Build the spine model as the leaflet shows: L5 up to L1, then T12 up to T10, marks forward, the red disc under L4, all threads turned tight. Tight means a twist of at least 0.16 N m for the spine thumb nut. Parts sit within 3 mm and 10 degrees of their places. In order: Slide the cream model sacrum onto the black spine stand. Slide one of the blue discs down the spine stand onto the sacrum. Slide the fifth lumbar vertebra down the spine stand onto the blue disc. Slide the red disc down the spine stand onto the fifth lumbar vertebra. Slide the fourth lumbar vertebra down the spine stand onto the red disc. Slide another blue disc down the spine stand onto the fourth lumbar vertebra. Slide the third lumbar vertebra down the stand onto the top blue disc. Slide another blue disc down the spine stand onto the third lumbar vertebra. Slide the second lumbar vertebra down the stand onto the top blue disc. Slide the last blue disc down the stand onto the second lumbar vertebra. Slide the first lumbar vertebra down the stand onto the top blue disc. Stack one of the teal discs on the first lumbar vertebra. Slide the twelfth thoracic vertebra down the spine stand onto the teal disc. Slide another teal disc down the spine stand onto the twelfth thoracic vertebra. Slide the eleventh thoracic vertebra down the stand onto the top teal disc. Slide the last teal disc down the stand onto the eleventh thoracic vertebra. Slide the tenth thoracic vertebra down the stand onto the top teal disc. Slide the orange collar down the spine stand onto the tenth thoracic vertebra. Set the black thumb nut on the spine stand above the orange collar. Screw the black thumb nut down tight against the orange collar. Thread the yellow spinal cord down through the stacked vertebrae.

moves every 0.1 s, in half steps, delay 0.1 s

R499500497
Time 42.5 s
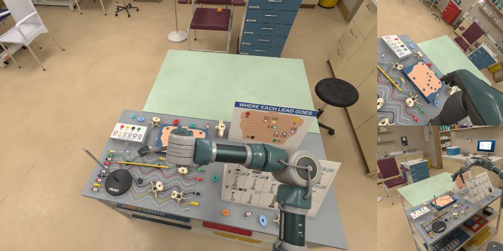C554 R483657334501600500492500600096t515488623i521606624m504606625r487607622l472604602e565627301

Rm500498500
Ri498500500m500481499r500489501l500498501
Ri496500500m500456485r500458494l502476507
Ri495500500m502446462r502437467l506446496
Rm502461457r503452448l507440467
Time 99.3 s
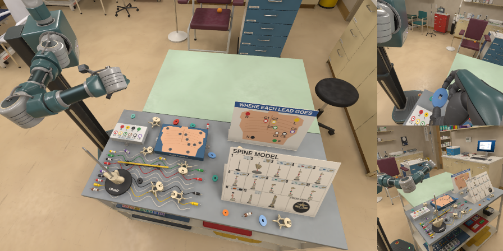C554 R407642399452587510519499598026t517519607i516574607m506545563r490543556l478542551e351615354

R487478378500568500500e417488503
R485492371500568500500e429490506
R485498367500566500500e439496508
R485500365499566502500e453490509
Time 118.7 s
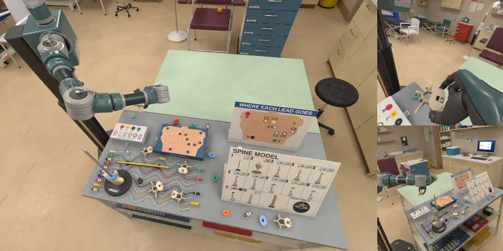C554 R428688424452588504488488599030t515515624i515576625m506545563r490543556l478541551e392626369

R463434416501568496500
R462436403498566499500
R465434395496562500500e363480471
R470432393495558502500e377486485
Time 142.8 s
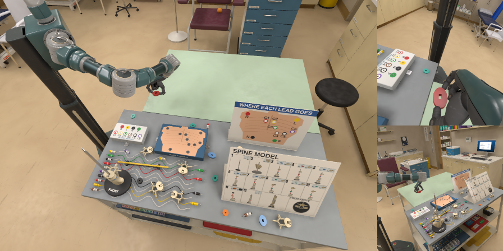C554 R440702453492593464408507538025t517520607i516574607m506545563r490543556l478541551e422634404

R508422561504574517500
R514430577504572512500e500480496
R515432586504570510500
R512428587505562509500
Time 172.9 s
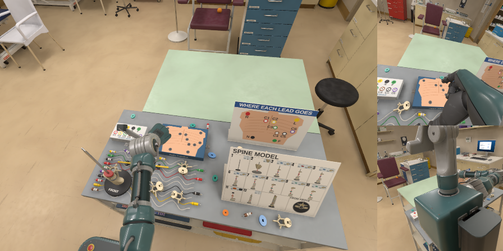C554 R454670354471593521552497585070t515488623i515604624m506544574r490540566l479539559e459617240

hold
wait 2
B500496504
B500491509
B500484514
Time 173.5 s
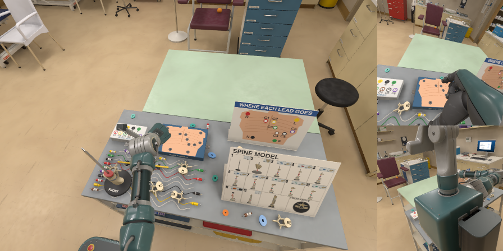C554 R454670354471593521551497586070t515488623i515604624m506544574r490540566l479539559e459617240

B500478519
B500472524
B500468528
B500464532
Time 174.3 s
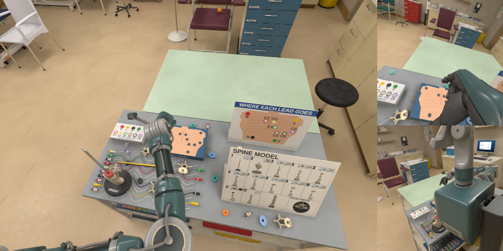C554 R459670368468593516537497593070t515488623i515604624m506544574r490540566l479539559e481617255

B501451544
B501450544
B501450544
B501451544
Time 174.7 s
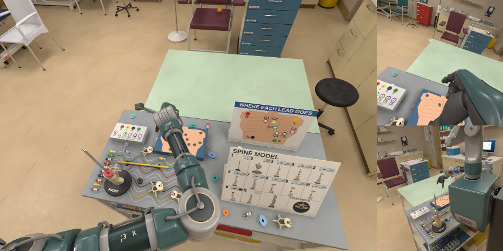C554 R461670380466593512525497597070t515488623i515604624m506544574r490540566l479539559e496617270

B501452543
B500455541
B500457538
B500461534
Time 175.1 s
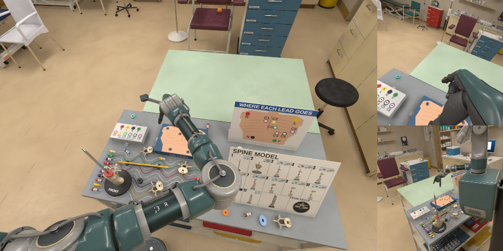C554 R461670391465593508513497599070t515488623i515604624m506544574r490540566l479539559e510617287

B500465531
B500470527
B500475523
R497498497 B500480517
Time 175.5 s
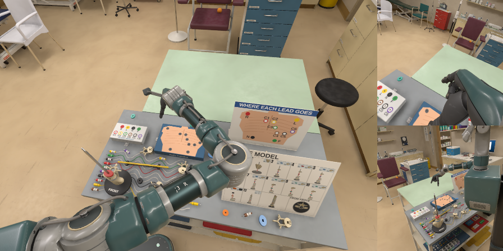C554 R460670399464593504505497600070t515488623i515604624m506544574r490540566l479539559e518617300

B500486512
B500492507
hold
hold
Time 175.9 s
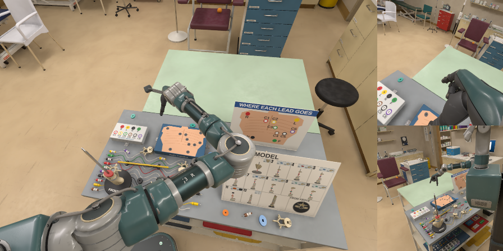C554 R460670402464593503501497600070t515488623i515604624m506544574r490540566l479539559e522617306

hold
hold
hold
hold
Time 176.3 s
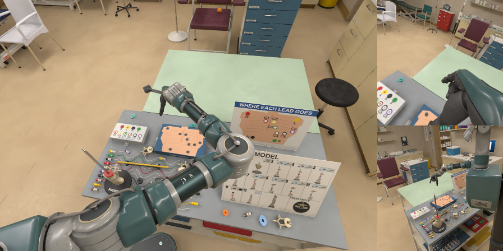C554 R460670402464593503502497600070t515488623i515604624m506544574r490540566l479539559e522617306

R497498497
hold
hold
hold
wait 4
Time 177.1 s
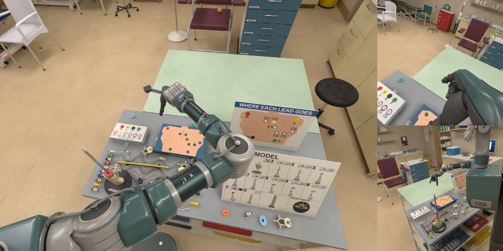C554 R460670402464593503502497600070t515488623i515604624m506544574r490540566l479539559e522617306

hold
R494504487500496500500t500506502i500498501
R490514477500490500500t500513502i500493501
R483526461499482502500t500516501i500488501
R477538445499474504500i500488500
R467550426500464504500t500509500i500489500
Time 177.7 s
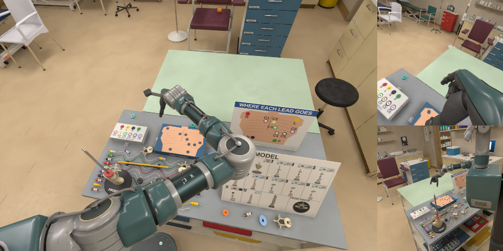C554 R458673398463593501495497600054t515501625i515595626m506544574r490540566l479539559e523617305

R462562413500458504500t500503500i500498500
R458568406499454504500t500509500i500493500m500500498r500500498l500500499
R459570404496450505500t500503500i500497500m500500501r499500500l500500501
R473574407496450505500t500503500i500496500m500499500l500500501
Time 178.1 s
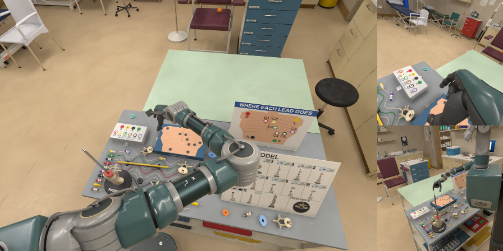C554 R451685381462592489467497594040t515509625i515586626m506544574r490540566l479539559e525617301

R491574415496450505500t500499500i499500500m500500501r500500501
R518576423497450503500
R538574431497450503500i500501500
R562574443497450503500t500499500
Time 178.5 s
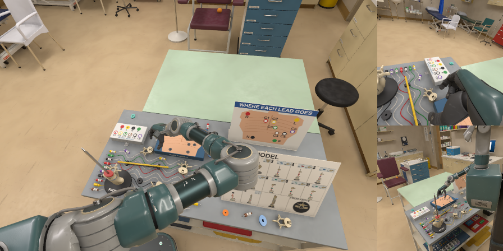C554 R450700363466590473437499577037t515511625i515583626m506543574r490540566l479539560e525620300

R580572452495450502500
R590568459495450502500
R590564463495452502500
R579554469496460500500e476542523
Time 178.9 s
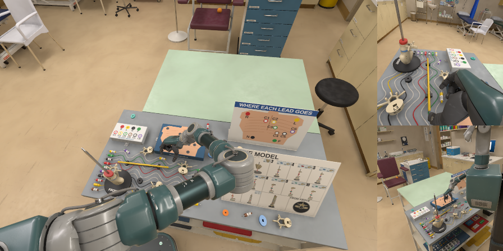C554 R466714353475588460414499551038t515511625i515583626m506543574r490540566l479539560e523627300

R566544475496468500500
R546530482498476499500
R529520486498484499500
R514510493501490498500
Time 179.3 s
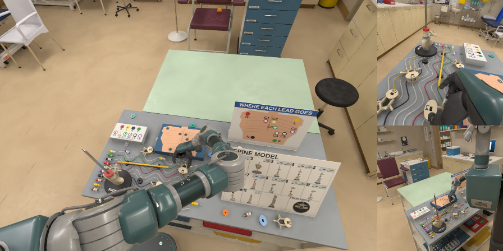C554 R480724348484587452405499530038t515511625i515583626m506543574r490540566l479539560e519634303

R504502495501496498500
hold
R499498497
R499500497
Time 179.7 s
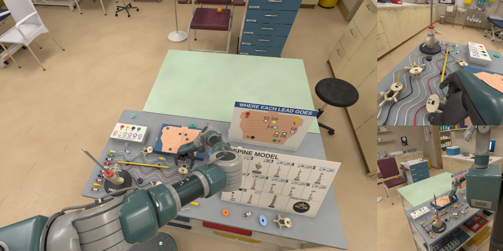C554 R482725347487587452403500526038t515511625i515583626m506543574r490540566l479539560e518635303

R497506497
R494516493
R494528489
R493536486
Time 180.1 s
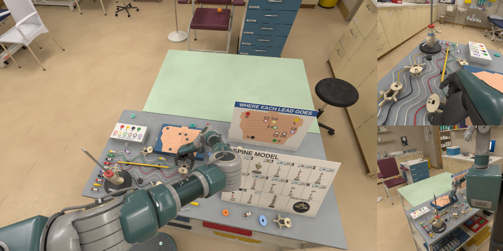C554 R482727347487587452403500526038t515511625i515583626m506543574r490540566l479539560e518636304

R494538489498498499500
R495534491
R496526494
R496516494
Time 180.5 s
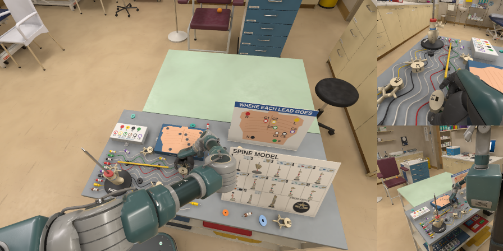C554 R481734345487586451403500525038t515511625i515583626m506543574r490540566l479539560e514642304

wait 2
R499498497
hold
Rt500502500i500498500
Rt500504500i500496500
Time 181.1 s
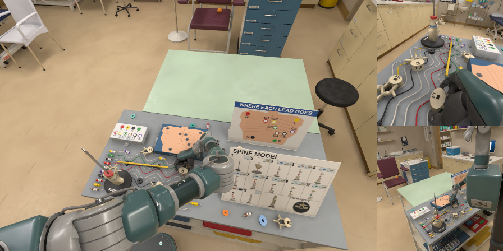C554 R481737345488586451403500525038t515511625i515583626m506543574r490540566l479539560e514643304

Ri500496500
Rt500504500i500495500
Rt500504500i500495500
Ri500495500
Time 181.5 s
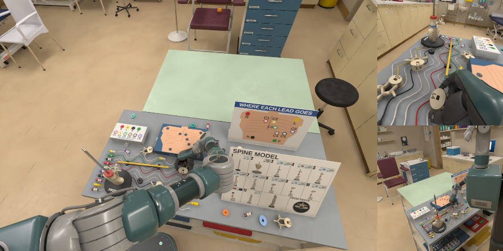C554 R481737345487586451403500525031t515515625i515578626m506543574r490540566l479539560e514643304

Ri500496499
Rt500511498i501488498m500500498r500500498l500500498
Rt501520496i502481496m500500497r500500497
Rt501522495i502479495m500500497r500500497l501500497
Rt502523495i503477495m500500497r500500497
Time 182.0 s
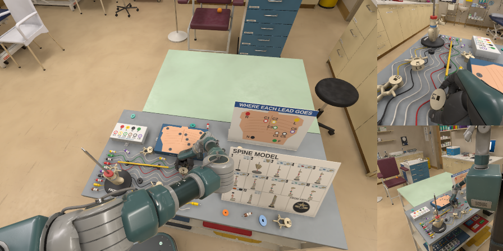C554 R481737345488586451403500525028t515517624i515576625m506544573r490540565l479539558e514643304

R499492497m500500497r500500497l501501497
R499484497m500500497r500500497
R499478497m500500497r500500497l500500498
R499480497m500500497r500500497l500500498
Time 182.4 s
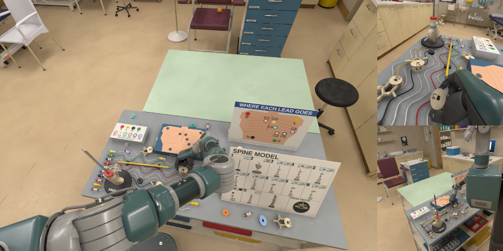C554 R481735345487586451403500525027t515517624i516576625m506544569r490540561l479540555e514642304

R499486497
Rm500500497r500501498l500501498
hold
hold
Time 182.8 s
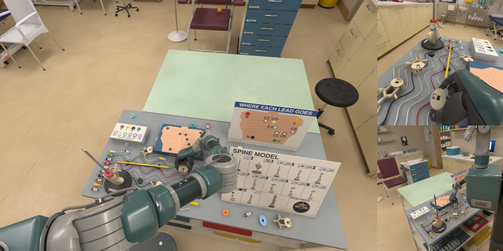C554 R481733345488586451403500525028t515517624i516576625m506544565r490540558l479541552e516641304

R497490497m500501499r499501499l500501499
R497480497
R498466499
R495454502m500501499r500502499
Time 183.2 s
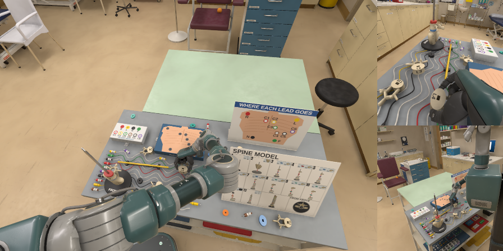C554 R481731345488586451403500525028t515517624i516576625m506544563r490541557l478542551e517639303

R484438513
R469426524
R455420538e501472513
R442420548e491480527
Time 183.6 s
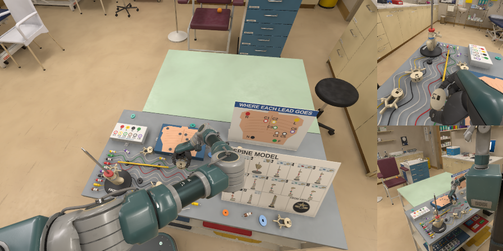C554 R478720348488586451403500525028t515517624i516576625m506545562r490543556l478542551e520633303

R427420557e481496531
R417422561e472506538
R411418559
R409416556
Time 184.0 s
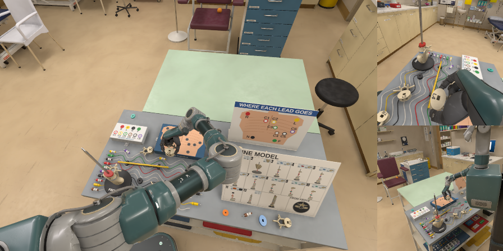C554 R464704359488586451403501525028t515517624i516576625m506545562r490543556l478542551e516631309

R407414544
R406412535
R406412520t503522496
R405410507
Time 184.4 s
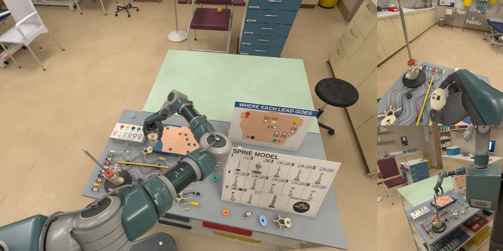C554 R446687369488586451403501525028t515517624i516576625m506545562r490543556l478542551e509631317

R404410492e477482530
R405410479e481480525
R406412465e482480523
R407414452
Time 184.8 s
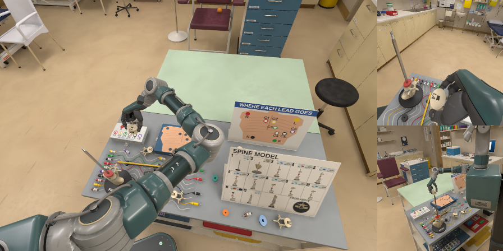C554 R426669369488587451403501525029t516517624i516576625m506545562r490543556l478542551e504628324

R410416440
R415418433
R419420429
R423426428499500502500
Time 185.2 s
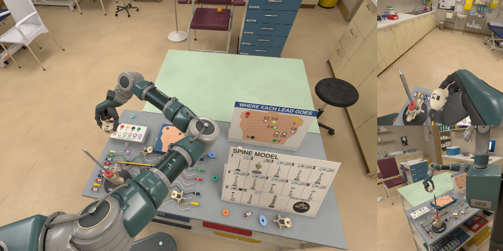C554 R408652358488587452403501526029t516517624i516576625m506545562r490543556l478542551e501624328

R433438436e479482520
R446450446
R463464459
R474476472
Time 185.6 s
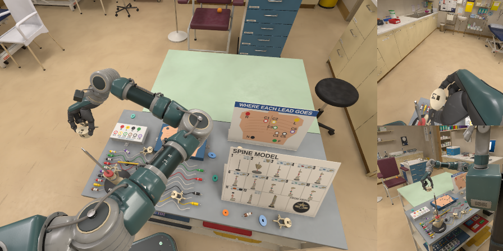C554 R395640345488587452403501526029t516517624i516576625m506545562r490543556l478542551e496621332

R486488486
hold
hold
hold
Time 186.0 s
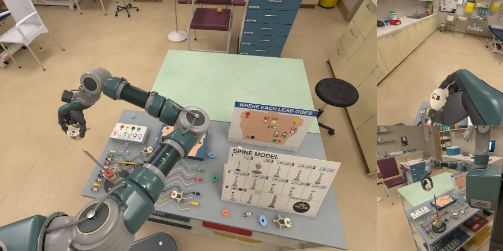C554 R392637342487587452403500526029t516517624i516576625m506545562r490543556l478542551e494620333

R502500490
R505502483
R511504472
R515506463500498500500
R516508461
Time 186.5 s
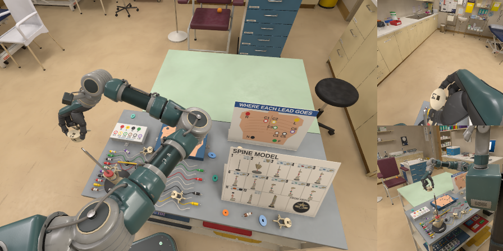C554 R393637340487587452403500526029t516517624i516576625m506545562r490543556l478542551e496620332

R513510467500498500500
R509508478
R503506486500498500500
hold
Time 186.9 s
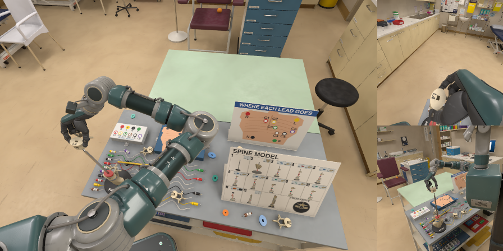C554 R396639333488587451403500524029t516517624i516576625m506545562r490543556l478542551e500621329

hold
hold
R499502497
R499506497
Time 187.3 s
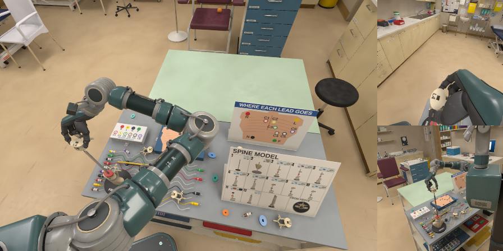C554 R396639333488586451403500524029t516517624i516576625m506545562r490543556l478542551e500621329

R499510497
R497512497
R497512497
R497512497
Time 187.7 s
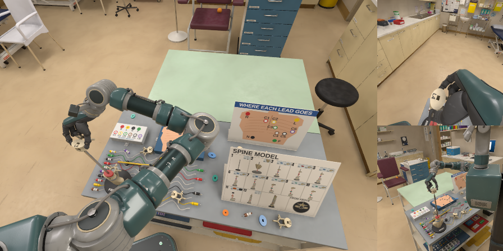C554 R396642333488586451403500524029t516517624i516576625m506545562r490543556l478542551e501622328

R499510497
R500506496
hold
hold
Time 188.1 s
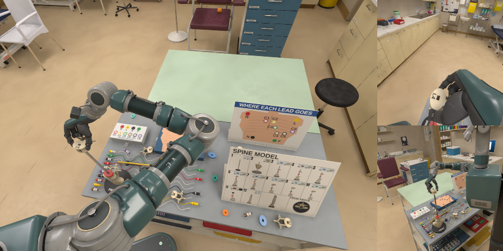C554 R396643333488586451403500524029t516517624i516576625m506545562r490543556l478542551e501622328

hold
R497504497
R497512497
R499526497
R499538497
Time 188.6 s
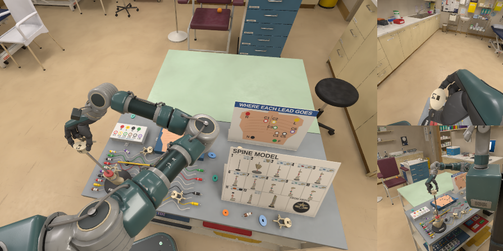C554 R396645333488586451403500524029t516517624i516576625m506545562r490543556l478542551e501623328

R498556499t501522495e508514490
R498574499e509516489
R498596499e506530485
R498610499e502540484
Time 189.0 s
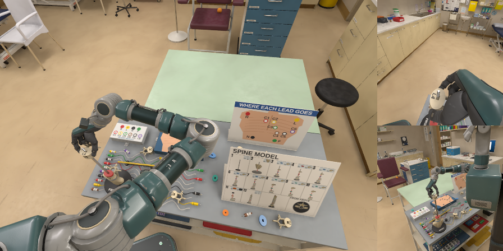C554 R396658333488586451403500524029t517517624i516576625m506545562r490543556l478542551e502626326

R498618499e500542485
R498620499
R498618499503502499500
R500614500t499522495
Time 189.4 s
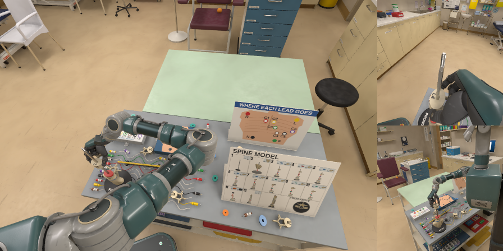C554 R396682333488586451403500523029t517517624i516576625m506545562r490543556l478542551e501634324

R500598500
R500580500
R498552499
R498526499
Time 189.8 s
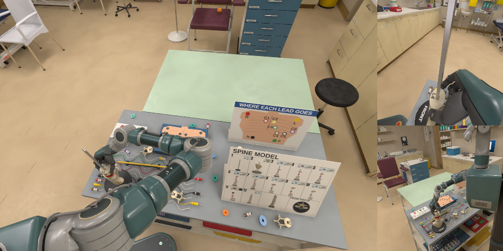C554 R396701333488586451403500524029t517517624i516576625m506545562r490543556l478542551e499643321

R498508499
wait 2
R498496499t499511498i501488498
Rt500499500i500499500
R499494497i500501500
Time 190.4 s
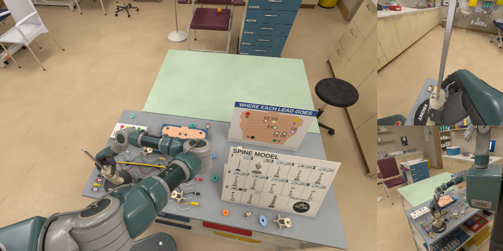C554 R396703333488587452403500524029t517517624i516576625m506545562r490543556l478542551e498644321

R499492497t500499500i500502500
R499488497t500499500i500502500
R499482497t500498500i500502500
R500474504t499495500i500505500m500499504r500499504l501498502
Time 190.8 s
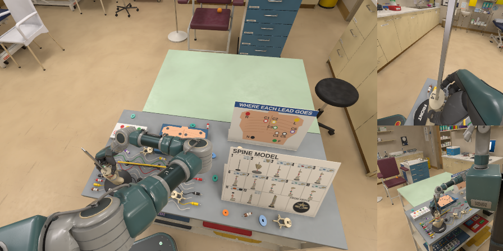C554 R396702333488587452403500524033t517514624i516578625m506545562r490543556l478542551e498644321

R503466514t498496500i499504500m500499506l501498503
R507460531m500500506r500498507l500498505e502478512
R511460543m500500506l500499504
R512466550t499500500m500499505r500501503
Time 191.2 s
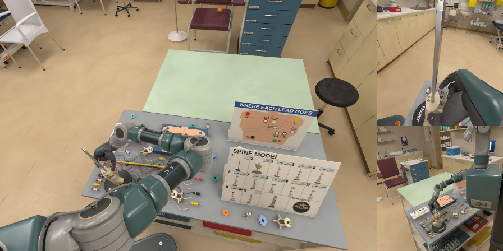C554 R397696336488587452403500524039t516510624i515583625m506545568r490541561l479540555e499641322

R511474548m500499504r500500502l500500502
R509480536r500500502
R506488524l500500502
R503492510500500500500m500500501r500499501l501500502
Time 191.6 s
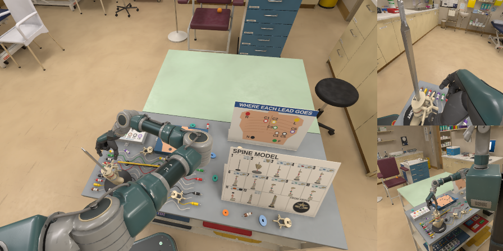C554 R399690346488587452403500524038t515510624i515583625m506544573r490541565l478539558e498639324

R499496502
hold
R499500497
hold
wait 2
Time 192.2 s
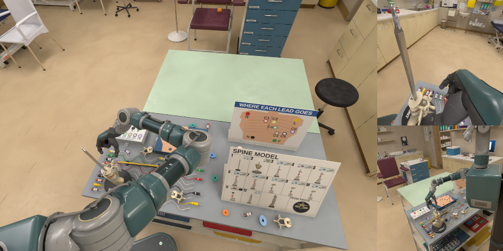C554 R400689348488587452403500524038t515510624i515583625m506544574r490540566l479539560e498638324

R499502497
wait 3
Ri500502500
Rt500495501i500507501
Rt500487500i500515500
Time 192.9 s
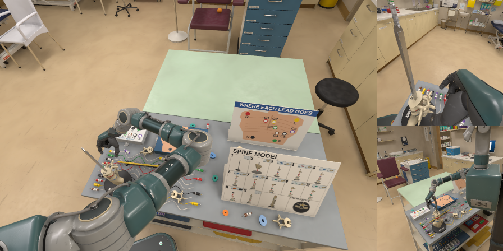C554 R400690348488587451403500524038t515510624i515583625m506544574r490540566l479539560e497638324

Rt500482499i500518498
Rt500484498i500514498
hold
hold
